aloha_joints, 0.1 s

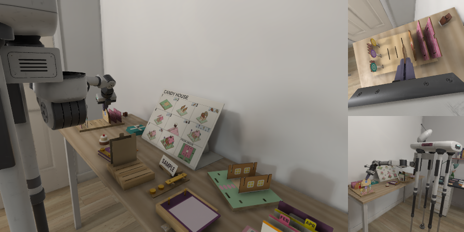R joints -104 98 98 81 112 72 103, 497 654 945, -1 54 -84, 100 6 3, 2. Torso joints 649. Base. Camera 210 -676 1301, 50 82 -29, 86 -51 4
[-1.817, 1.703, 1.715, 1.413, 1.961, 1.251, 1.797, 0.02, 0.649, 0.000, 0.000, 0.000]

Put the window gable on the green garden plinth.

[-1.855, 1.740, 1.705, 1.603, 1.963, 1.305, 1.673, 0.00, 0.649, 0.000, 0.000, 0.000]
